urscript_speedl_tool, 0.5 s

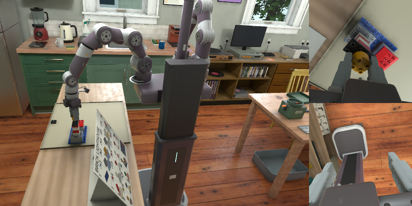R 238 563 1557, 0 100 0, 96 0 28, 94. L -380 696 1008, 0 100 0, -65 0 76, 30. Base. Camera 866, 4 50 87, 100 -8 0

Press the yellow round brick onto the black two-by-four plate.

speedl(in_tool([0.000, 0.001, 0.000, 0.00, 0.00, 0.00]), a=5) # right
rq_move(0) # right
speedl(in_tool([0.000, 0.001, 0.025, 0.01, 0.01, 0.00]), a=5) # left
rq_move(254) # left
set_base([0.000, 0.000, 0.000])
